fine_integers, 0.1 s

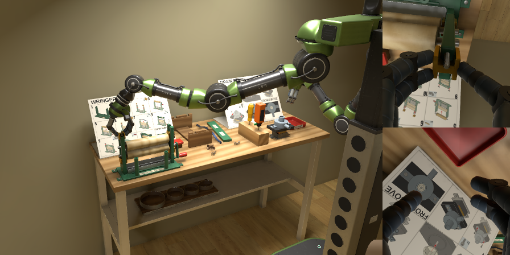R 602 -198 182, 38 1 -93, -73 61 -29, 55, tips 0 -37 145, 12 35 146, -12 36 146. L 494 867 211, 17 -3 -98, 0 100 -3, 24, tips 0 20 145, 12 -21 147, -12 -21 146. Base. Camera -868 1238 840, 81 -43 -40, -46 -89 1
60154,-19835,18154,-12248,24972,-2193,5529,0,-3687,14480,1151,3545,14635,-1152,3559,14618,49399,86674,21119,-72,29654,-491,2387,0,2005,14526,1151,-2079,14666,-1151,-2105,14627,0,0,0

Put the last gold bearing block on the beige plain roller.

60135,-19822,18189,-12245,24967,-2186,5581,0,-3711,14483,1151,3577,14640,-1152,3591,14622,49285,86704,18444,-65,29588,-440,896,0,550,14017,1152,-725,14280,-1151,-763,14169,-2,9,2
